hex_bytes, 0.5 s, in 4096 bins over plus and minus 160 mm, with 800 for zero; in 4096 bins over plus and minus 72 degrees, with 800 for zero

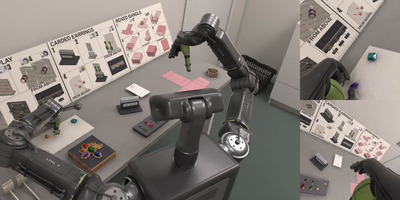R 169 617 1114, 0 100 0, -53 0 85, 96, tips 15 -12 123, 21 106 124, 4 106 125, -13 107 122, -28 104 102. L -329 925 1007, 1 100 1, 42 1 -91, 10, tips 17 -29 106, 18 -65 108, 7 -43 75, -10 -40 66, -21 -39 60. Base. Camera 1790, 5 59 81, 100 -8 0

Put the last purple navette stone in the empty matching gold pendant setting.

8008008008008008000008008008008008008008008008008008008008008008007F67FC8747FC7F57F9E578007E57FE8008217FC800800800800800800800800800800800800
